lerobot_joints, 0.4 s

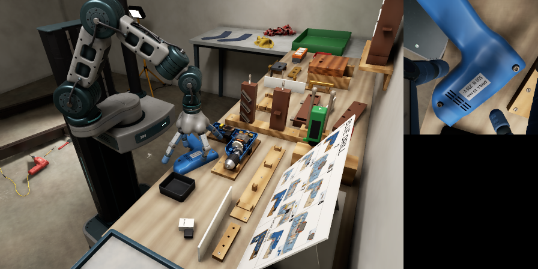R joints 82 -118 23 114 1 44 52, 372 44 49, 0 -1 -100, 96 -28 0, 85, tips 0 -51 157, 116 0 145, 0 52 157, -116 0 144. Torso joints 574. Base. Camera 884 -537 624, -53 65 -55, 79 62 -3
{"j1.pos": 82.1, "j2.pos": -118.3, "j3.pos": 22.9, "j4.pos": 113.6, "j5.pos": 0.6, "j6.pos": 43.9, "j7.pos": 51.8, "grip.pos": 53, "thumb_x.pos": 0.0, "thumb_y.pos": -51.3, "thumb_z.pos": 157.4, "index_x.pos": 115.8, "index_y.pos": 0.0, "index_z.pos": 144.9, "middle_x.pos": 0.0, "middle_y.pos": 52.2, "middle_z.pos": 157.3, "ring_x.pos": -116.3, "ring_y.pos": 0.0, "ring_z.pos": 144.4, "t1.pos": 574.2, "forward.pos": 0.0, "left.pos": 0.0, "turn_left.pos": 0.0}

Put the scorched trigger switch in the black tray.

{"j1.pos": 80.5, "j2.pos": -118.2, "j3.pos": 20.0, "j4.pos": 109.0, "j5.pos": -2.1, "j6.pos": 49.8, "j7.pos": 69.6, "grip.pos": 53, "thumb_x.pos": 0.0, "thumb_y.pos": -52.2, "thumb_z.pos": 157.5, "index_x.pos": 123.8, "index_y.pos": 0.0, "index_z.pos": 138.9, "middle_x.pos": 0.0, "middle_y.pos": 51.9, "middle_z.pos": 157.2, "ring_x.pos": -124.3, "ring_y.pos": 0.0, "ring_z.pos": 138.5, "t1.pos": 574.2, "forward.pos": 0.0, "left.pos": 0.0, "turn_left.pos": 0.0}
